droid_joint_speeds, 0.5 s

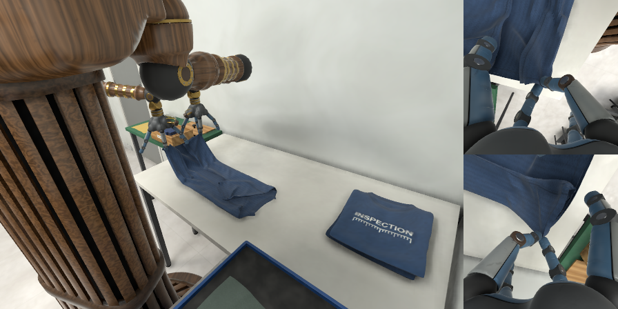R joints 11 84 -103 74 87 -75 25, 746 52 176, 1 0 -100, 78 62 1, 0, tips 0 -10 180, 116 0 177, 0 8 182, -115 0 177. L joints 49 83 -108 124 73 -79 117, 530 160 176, 0 -1 -100, -78 -62 0, 0, tips 0 12 178, 116 0 177, -1 -8 180, -127 0 172. Torso joints 441. Base. Camera -422 -579 694, 83 31 -47, 31 -95 -8

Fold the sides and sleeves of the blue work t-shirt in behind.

[0.37, 0.17, 0.05, 0.52, 0.05, -0.09, 0.11, 1.00, 0.000, 0.000, 0.000, 0.000, 0.000, 0.000, 0.000, 0.000, 0.000, 0.000, 0.000, 0.000, -0.26, 0.07, 0.22, 0.16, 0.17, -0.17, 0.37, 1.00, 0.000, 0.000, 0.000, 0.000, 0.000, 0.000, 0.000, 0.000, 0.000, 0.000, 0.000, 0.000, 0.000, 0.000, 0.000, 0.000]
